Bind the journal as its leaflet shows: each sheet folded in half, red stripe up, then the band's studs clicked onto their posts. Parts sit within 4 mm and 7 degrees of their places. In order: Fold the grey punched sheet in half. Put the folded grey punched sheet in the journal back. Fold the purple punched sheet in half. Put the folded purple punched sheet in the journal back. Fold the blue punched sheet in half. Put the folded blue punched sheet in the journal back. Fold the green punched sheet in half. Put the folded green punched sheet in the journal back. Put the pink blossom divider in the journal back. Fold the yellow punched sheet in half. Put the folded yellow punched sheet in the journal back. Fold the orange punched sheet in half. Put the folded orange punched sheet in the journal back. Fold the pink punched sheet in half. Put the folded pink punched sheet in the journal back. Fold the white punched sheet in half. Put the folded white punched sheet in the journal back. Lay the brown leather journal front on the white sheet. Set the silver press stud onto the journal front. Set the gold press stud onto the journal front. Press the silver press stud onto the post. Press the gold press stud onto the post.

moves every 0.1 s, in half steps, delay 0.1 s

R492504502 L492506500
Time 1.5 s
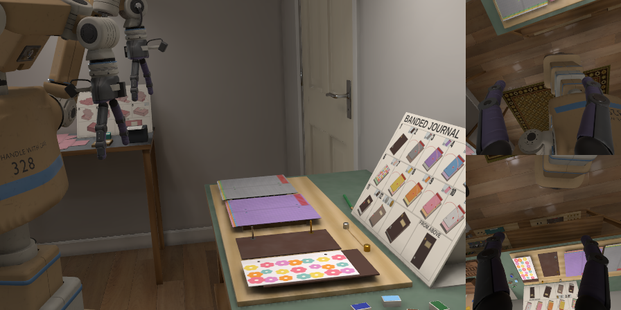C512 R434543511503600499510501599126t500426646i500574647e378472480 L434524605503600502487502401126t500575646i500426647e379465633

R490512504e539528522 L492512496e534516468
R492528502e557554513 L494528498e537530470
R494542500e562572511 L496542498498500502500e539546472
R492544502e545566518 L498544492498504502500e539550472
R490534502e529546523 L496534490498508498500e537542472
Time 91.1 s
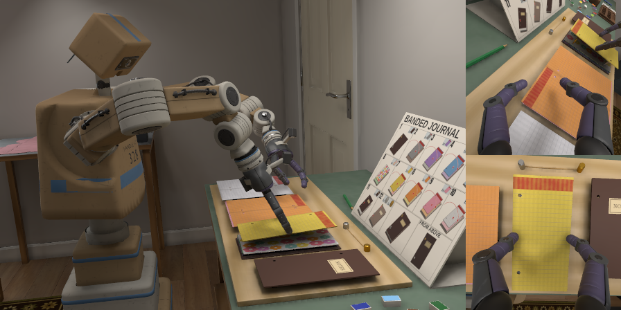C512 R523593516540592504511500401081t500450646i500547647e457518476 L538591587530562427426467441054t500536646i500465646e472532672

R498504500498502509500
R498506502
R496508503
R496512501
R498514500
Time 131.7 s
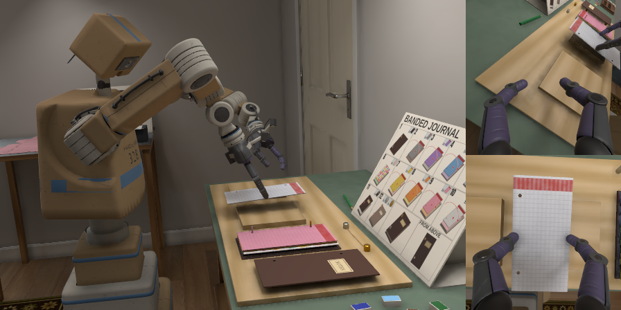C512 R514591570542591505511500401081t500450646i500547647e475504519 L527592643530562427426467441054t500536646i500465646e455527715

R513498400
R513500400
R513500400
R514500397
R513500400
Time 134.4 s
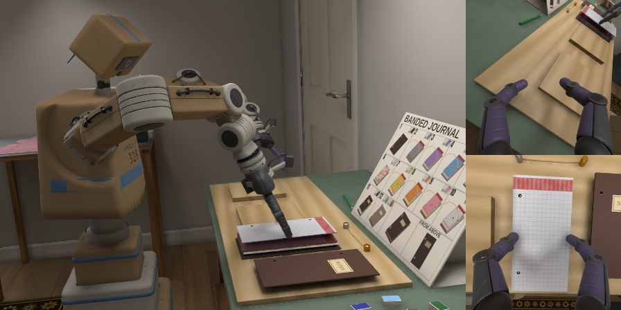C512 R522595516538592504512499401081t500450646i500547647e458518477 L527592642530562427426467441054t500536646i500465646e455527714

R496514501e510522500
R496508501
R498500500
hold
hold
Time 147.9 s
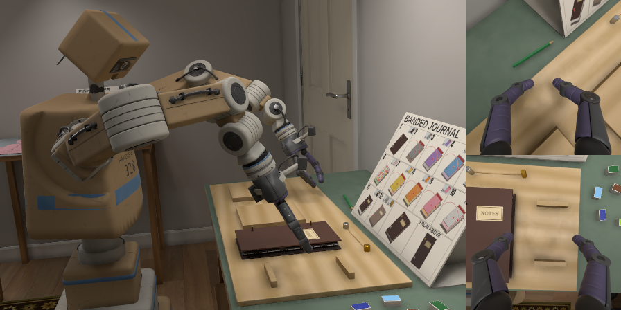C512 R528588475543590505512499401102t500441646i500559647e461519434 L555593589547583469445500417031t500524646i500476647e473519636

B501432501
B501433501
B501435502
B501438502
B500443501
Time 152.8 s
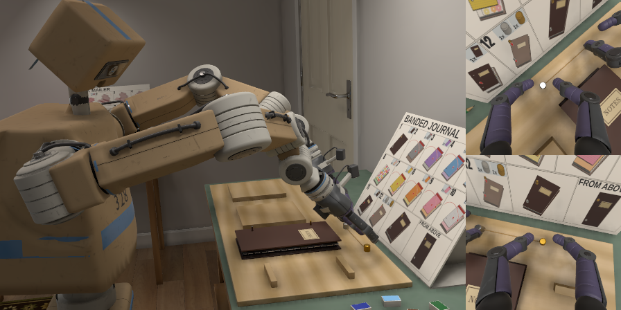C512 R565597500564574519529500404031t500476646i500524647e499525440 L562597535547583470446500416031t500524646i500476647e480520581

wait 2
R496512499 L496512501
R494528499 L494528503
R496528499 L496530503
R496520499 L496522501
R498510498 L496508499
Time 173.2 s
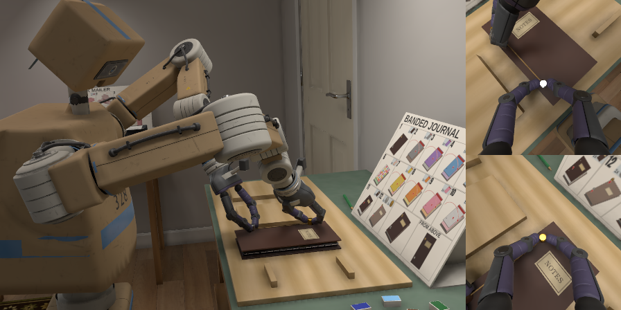C512 R539597528537574556583500445010t500485646i500512646e499525439 L504597525547583469445500417010t500514646i500487647e470503588

Rt500506498i500493497 Lt500494498i500508497
Rt500501500i500499500 Lt500499500i500501500
Rt500498500i500502500 Lt500502500i500498500
Rt500496500i500504500 Lt500504500i500496500
Rt500489500i500511500 Lt500511499i500490499
Rt500481500i500521500 Lt500520500i500480500
Rt500485500i500518500 Lt500516500i500483500
Ri500511500 Li500489500
Rt500498500
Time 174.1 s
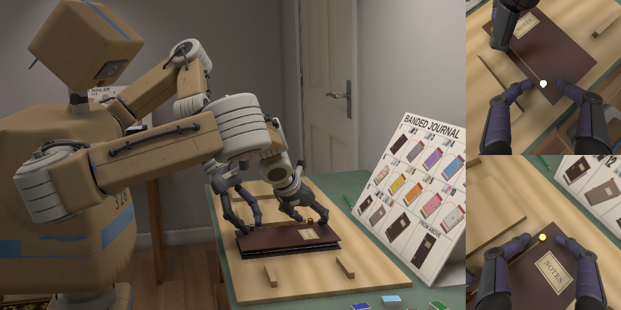C512 R539597528537574556583500445049t500467646i500532647e499525439 L505597525547583469445500417048t500533646i500468647e470503588

hold
R498492500 L498494500e496496501
R498486500 L498486500
R500466488 L496468511
R504440465 L498440533
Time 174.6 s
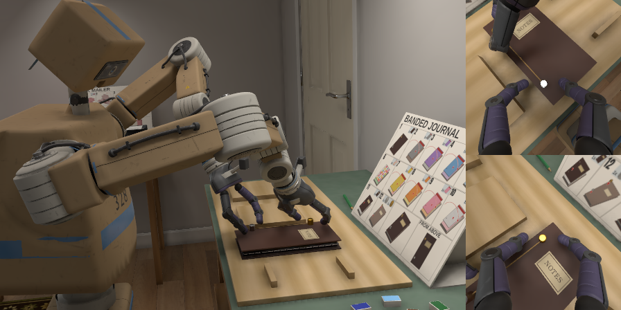C512 R540594527537574556583500445049t500466646i500532647e499523438 L505594527547583469445500416050t500534646i500467646e468500590

R510432441 L496432558
R515444424 L496444576
R517460416 L498460588e440502594
R520470409 L499470594e436512593
R515478424 L495478574e448518571
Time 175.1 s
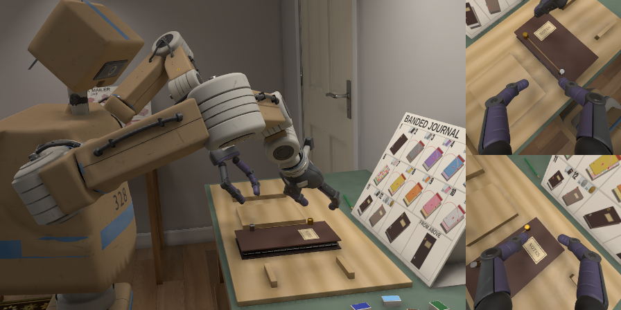C512 R544581507538574556583500445049t500466646i500532647e495516418 L504581548547583469445500417050t500534646i500467646e451498614

R504490465 L496490533e479512528
Le499502504
hold
L498498498500500500500
L498498498
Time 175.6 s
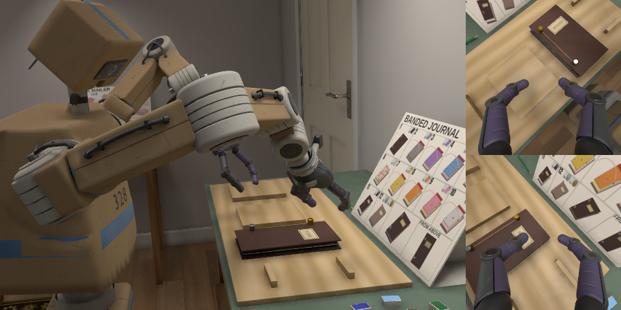C512 R545580502537574556583500445049t500466646i500532647e494515415 L504580552546583469445500417050t500534646i500467646e447499618

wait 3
L500496498
hold
hold
L498498500
hold
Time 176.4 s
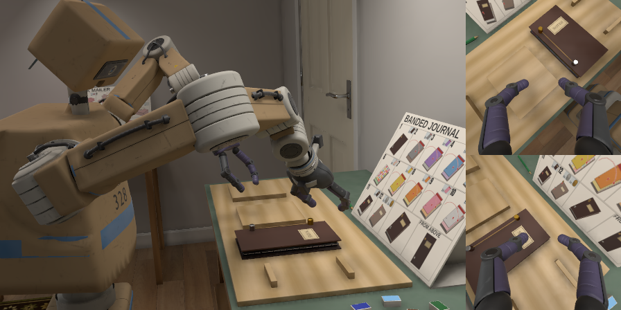C512 R545580502537574556583500445049t500466646i500532647e494515415 L504580552546583469445500417050t500534646i500467646e448499618

hold
hold
hold
hold
hold
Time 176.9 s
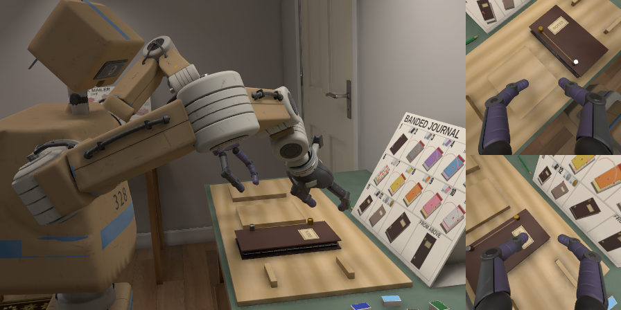C512 R545580502537574556583500445049t500466646i500532647e494515415 L504580552546583469445500417050t500534646i500467646e448499618

done
